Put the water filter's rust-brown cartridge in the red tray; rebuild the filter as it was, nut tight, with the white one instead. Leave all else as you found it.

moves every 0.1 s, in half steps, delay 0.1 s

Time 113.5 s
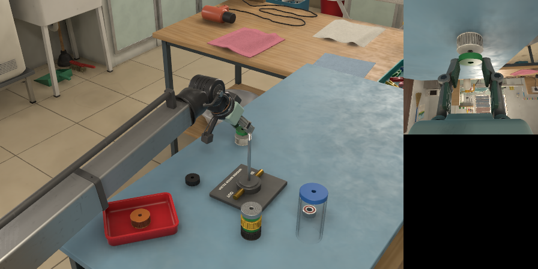C533 R525685548543577547427500568039e486643501

hold
hold
hold
hold
R500502500500500500524
hold
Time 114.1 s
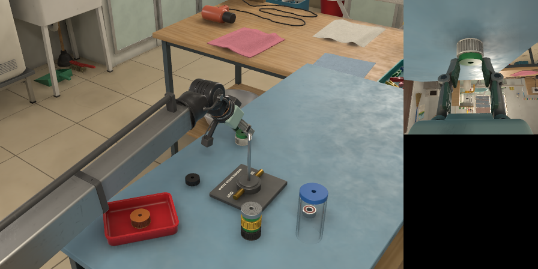C533 R525687548543577547427500568039e486645501

hold
hold
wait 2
R502502499
R502508499
R502516499
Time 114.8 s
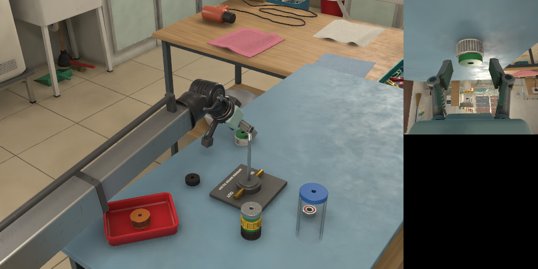C533 R525687548543577547427500568063e486646501

R500526500
R500528500
R500526500
R500518500
R500510500
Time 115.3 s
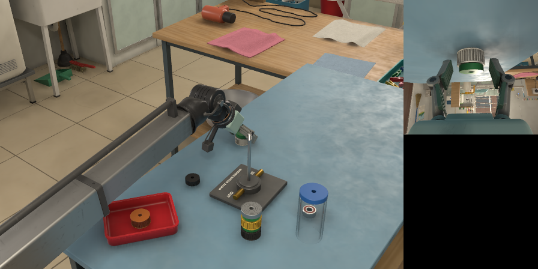C533 R525691548543577547427500568063e486649501

hold
R500502500500500500473
hold
hold
hold
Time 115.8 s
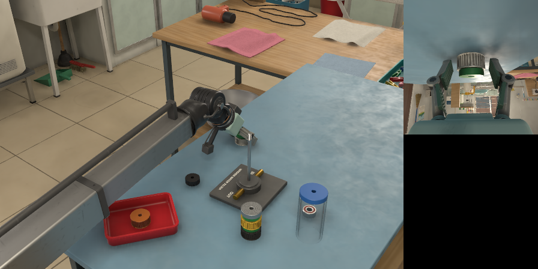C533 R525692548543577547427500568063e486651501

hold
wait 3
R500486500
R501470497
R500442488
R500420472500502500500
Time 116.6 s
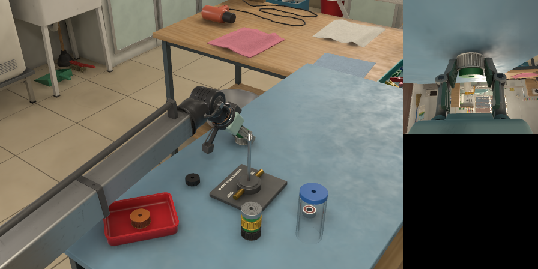C533 R526691548543577547427500568045e486649501

R499406443
R499402415500504500500
R499402392
R499404383
R499404380499504498500
